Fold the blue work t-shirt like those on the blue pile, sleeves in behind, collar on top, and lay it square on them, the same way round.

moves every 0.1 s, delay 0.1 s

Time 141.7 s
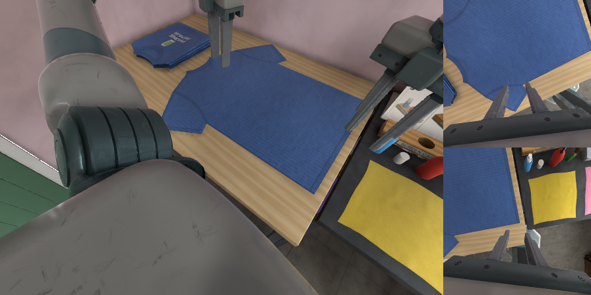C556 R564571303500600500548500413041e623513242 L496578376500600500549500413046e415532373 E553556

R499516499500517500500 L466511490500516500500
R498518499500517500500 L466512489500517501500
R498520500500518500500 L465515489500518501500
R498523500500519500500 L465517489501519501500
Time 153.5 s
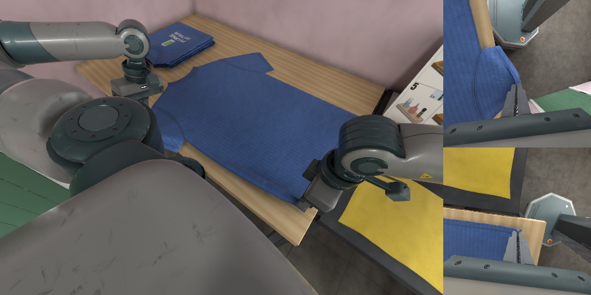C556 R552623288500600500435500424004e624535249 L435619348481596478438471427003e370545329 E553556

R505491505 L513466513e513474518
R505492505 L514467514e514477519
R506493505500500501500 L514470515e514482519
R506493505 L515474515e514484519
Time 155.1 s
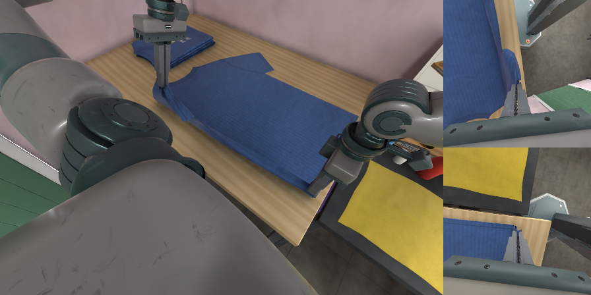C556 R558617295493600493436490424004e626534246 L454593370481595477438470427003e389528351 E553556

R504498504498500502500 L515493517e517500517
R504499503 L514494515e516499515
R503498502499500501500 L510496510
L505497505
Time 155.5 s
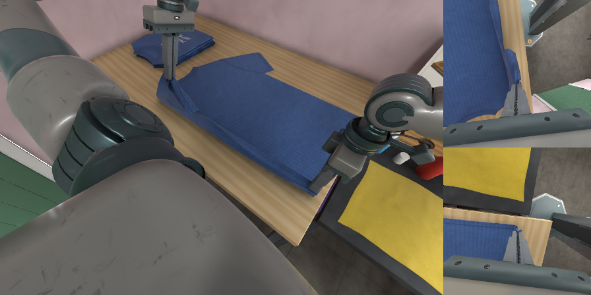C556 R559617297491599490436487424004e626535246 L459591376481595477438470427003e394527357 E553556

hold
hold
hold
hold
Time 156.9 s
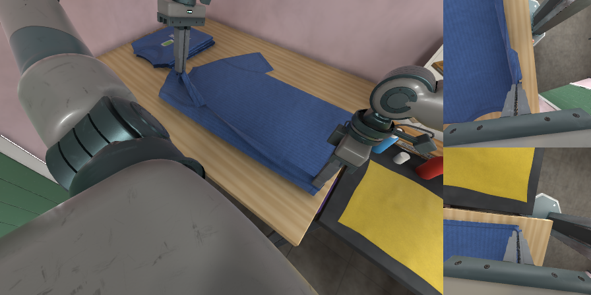C556 R562616300486598484437479425004e626537246 L466591384480595477438470427003e401529363 E553556

R506500505496500504500 L516504518e521493513
R506500505496501504500 L516505518500500500500e523479510
R506499506495500504500 L518505520500500500500
R506499506494500505500 L520507522
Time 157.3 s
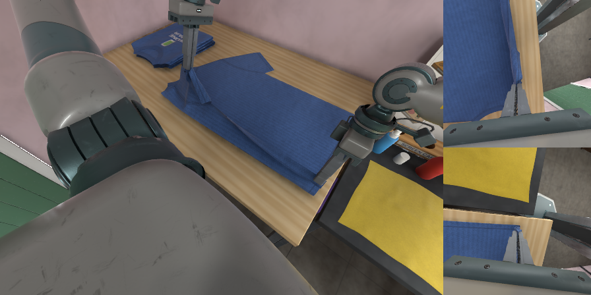C556 R564617302482596479438473427004e626540247 L471592391480595476439469427003e408528368 E553556

R507501507493500505500 L522510524499500501500
R507502507493500506500 L522513524
R508503508493500506500 L523517524498500501500
R507504507493500506500 L522521524498500501500
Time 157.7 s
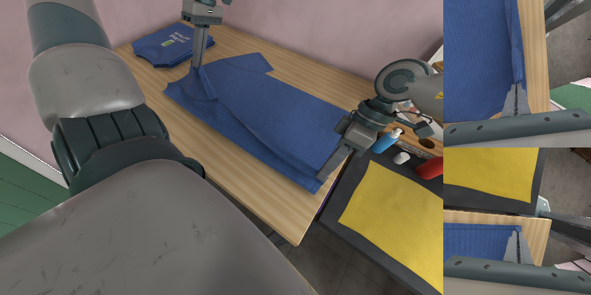C556 R566617304476593472440463429004e625543250 L478596399479594475439467428003e418518371 E553556

R507506507493500505500 L521524524498500502500
R506508507494500505500 L520527523498501502500
R506508506494500505500 L518528520498501502500
R505508505494500506500 L516529518498500502500
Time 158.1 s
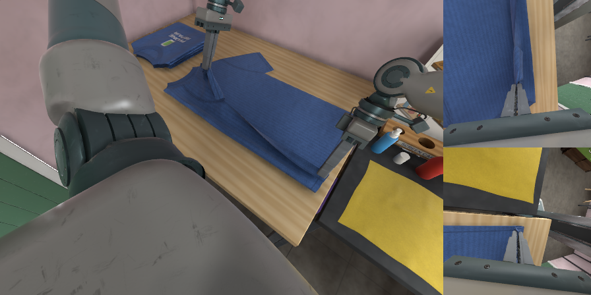C556 R568619307470589465442454432004e622547253 L484604407476593472440463429003e433515376 E553556

R505507504494500505500 L514527515498500502500
R505507504494500505500 L512526514497500503500
R504507503495500504500 L511525512497500503500
R504506503495500504500 L509525510497500503500
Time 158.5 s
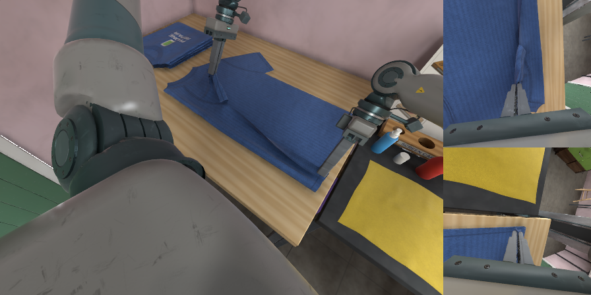C556 R569622309465584459445447436004e620552256 L489613412473591469441459431003e446517380 E553556

R503506502496500504500 L507523508498500502500
R502505502496500504500 L506522506498500502500
R501505501496500503500 L504520505498500502500
R502504501497500503500 L504517504498500502500
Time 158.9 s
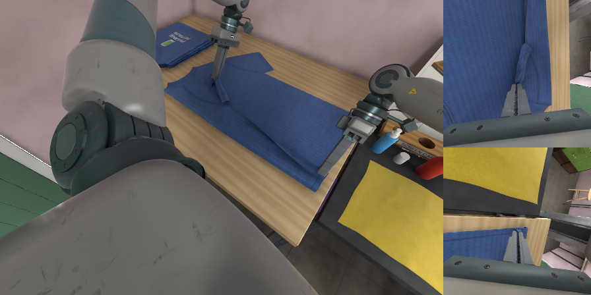C556 R570624310462581455448441439004e617556258 L491621415471589466442455432003e456522383 E553556

R501503500 L502512502
R500501499499500501500 L501506500
hold
hold
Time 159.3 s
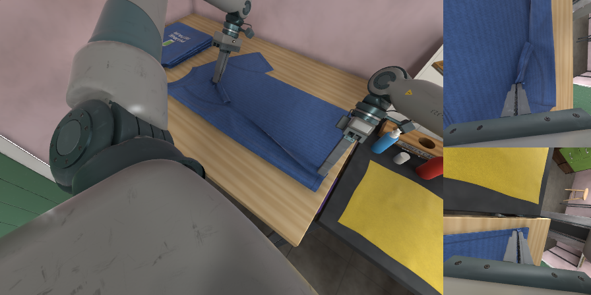C556 R571625310460579454449439440004e616558259 L492625416469588464443453433003e460525384 E553556

hold
hold
R500499499500500500526 L500498499500500500527
R500499499
L500498499501500499500
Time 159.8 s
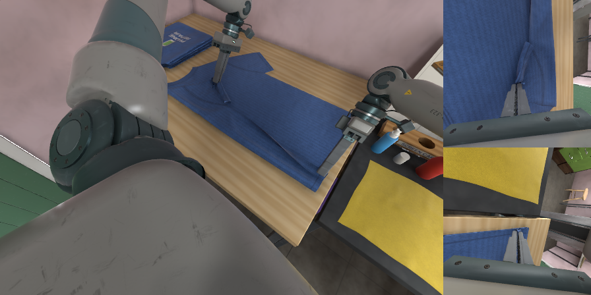C556 R571625310460579453449439440010e616558259 L492625416470588464443453433011e461525384 E553556

R500498499501500499500 L500498499
R501498500
R501497500 L500497499501500499500
R501497500501500499500
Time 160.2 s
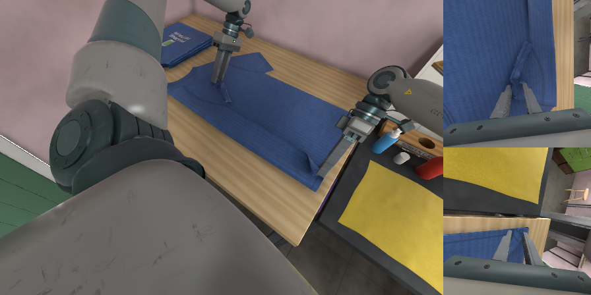C556 R571625311461579454448439440030e616557259 L492625416470589465443454432030e460525384 E553556

R501497500502500498500 L500497500502500498500
R502497501505500496500 L501497501504500497500
R504497503508500494500 L503497503506500495500
R505497506510500492500 L506497505507500494500
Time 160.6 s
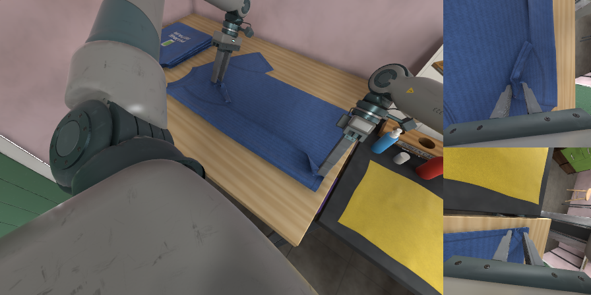C556 R571624311462580455448441439030e616556259 L492625417471590466442456432030e458524384 E553556

R507497507511500491500 L508497507508500493500
R508498509512500490500 L509497508509500492500
R510499510513500489500e505480495 L509497509509500492500
R510498511513500489500e504482496 L510497509509500492500
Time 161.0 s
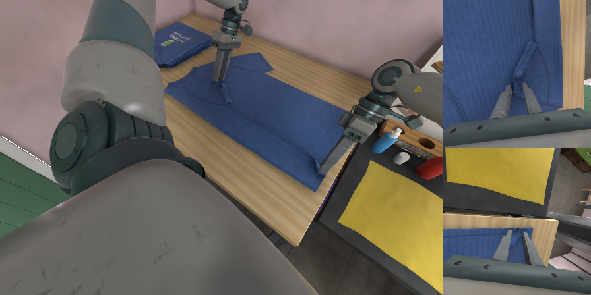C556 R574624314470589465442454433030e619551256 L495624419478594475439467428030e453523383 E553556

R511499511512500490500e504484495 L511497510509500493500
R511499512512500491500 L512498511508500493500
R512499512511500491500 L512497512508500493500
R512499513511500491500 L512497511507500494500
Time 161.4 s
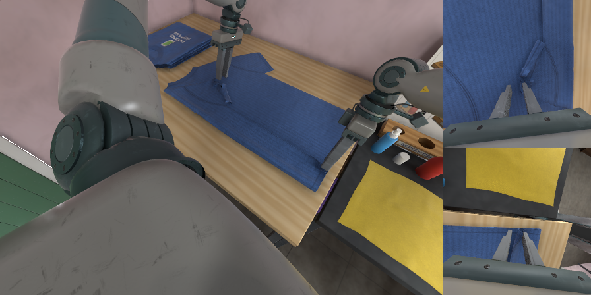C556 R577624318481596477438471427030e621546254 L498624423486598484437479426030e449522382 E553556

R511499512509500492500 L510497510507500494500
R507499508507500495500 L507498507
R504499504504500497500
hold
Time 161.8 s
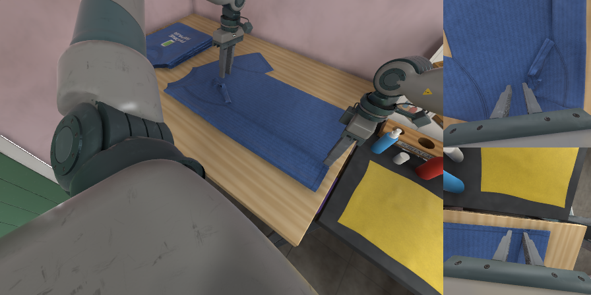C556 R580624322490599488436484425030e622543253 L502624426492599491436488424030e447522382 E553556

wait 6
L499498498
hold
hold
hold
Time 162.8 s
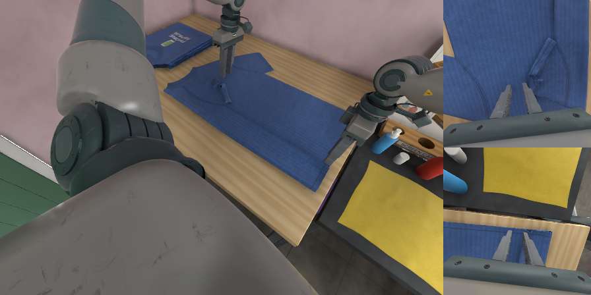C556 R581624322491599489436486425030e622542253 L502624427493599492436489424030e446522382 E553556

R502499501501500499500 L497494495502497499518
R504498503502500498500 L494489490503493498500
R506497506504500497500 L491486486505490497500
R506496508505500496500 L489485484505488497500
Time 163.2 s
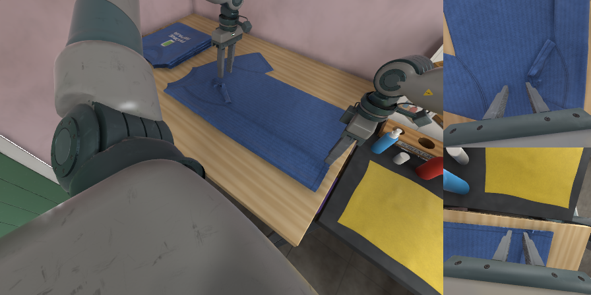C556 R582624323492599490436487425030e621542253 L501622425495600493439492421048e444521381 E553556

R508496510506500495500 L489488484505488496500
R510495512506500495500 L489490484505487496500
R511493514506500495500 L488494483504485497500e475502492
R512492515505500496500 L487497481502482499500
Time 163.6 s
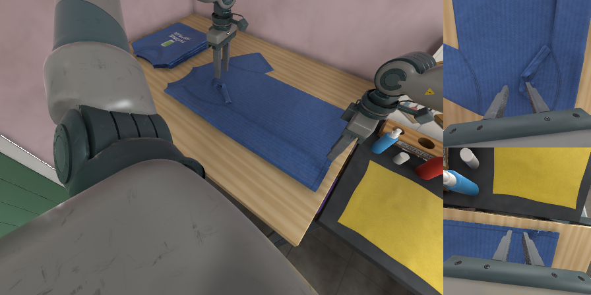C556 R584623327497600496435495424030e622540253 L497619421499600499450499413048e432521378 E553556

R511489516 L485499479501480500500
R511488516 L483500478500479500500
R511485517 L482502478500479500500
R510484517 L482503479499478500500
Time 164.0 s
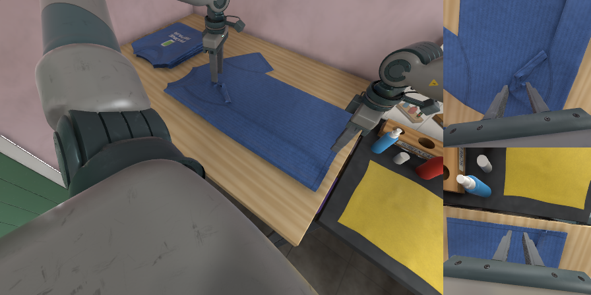C556 R588620332500600499435499424030e620539254 L493619415500600501470501405048e424522375 E553556

R509483516 L484504480499478500500
R508484515 L486504482500478500500
R507486513 L490506485500480500500
R506488511 L492508488500483500500
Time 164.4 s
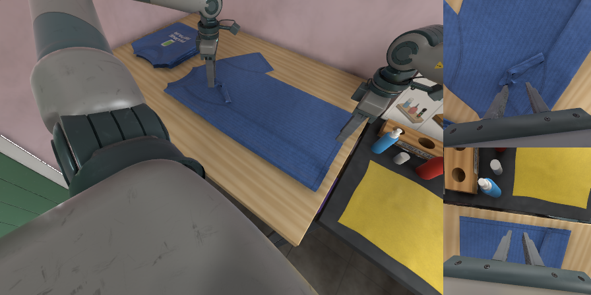C556 R591615338499600499435499424030e618537257 L488620409501600500494501400048e416526372 E553556

R504491506 L494512490500486500500
L495515491500488500500
R500497500 L498515492500490500500
L501513494500492500500
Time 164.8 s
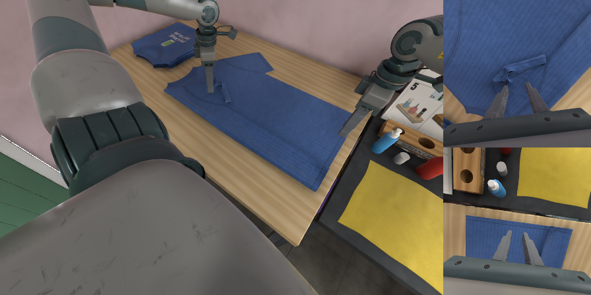C556 R592612340500600499435499424030e616536259 L486625406500600500510500401048e413529371 E553556

L506509497500494500500
L512505500
L516502503
L519500504500500500500
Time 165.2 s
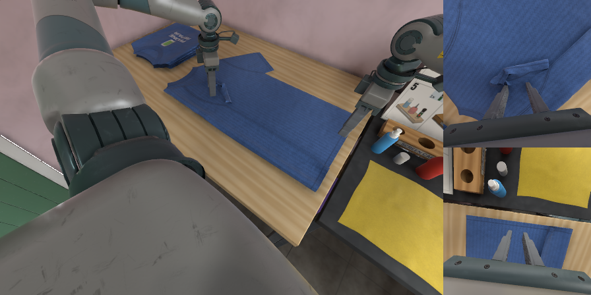C556 R592612340500600500435500424030e616536259 L489628406500600500517500401048e415529372 E553556

L521499504
L522499504
L522499504
L522499504
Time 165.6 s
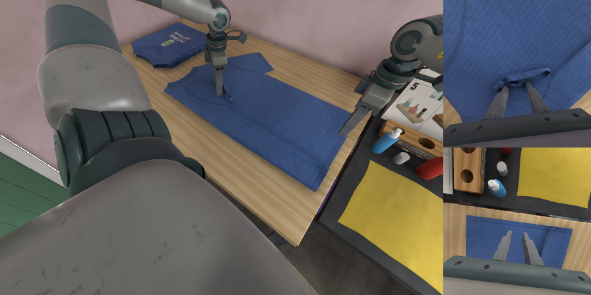C556 R592612340500600500435500424030e616536259 L495628408500600500517500401048e424524375 E553556

L522498504
L523498503
L522498504
L522499504
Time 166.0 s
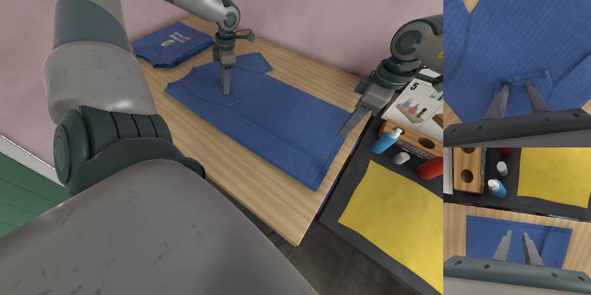C556 R592612340500600500435500424030e616536259 L502628409500600500517500401048e433520378 E553556

L521499505
L521499504
L521498504
L520498504
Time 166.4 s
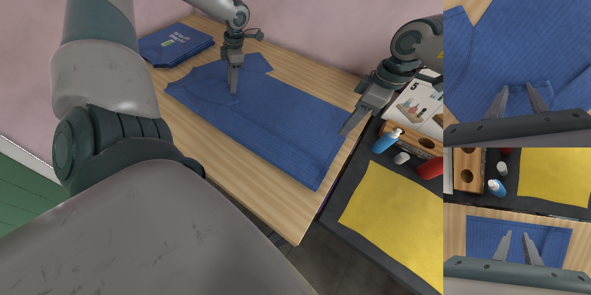C556 R592612340500600500435500424030e616536259 L509628411500600500517500401048e441518380 E553556

L518498504
L517498505
L516497504
L515494505
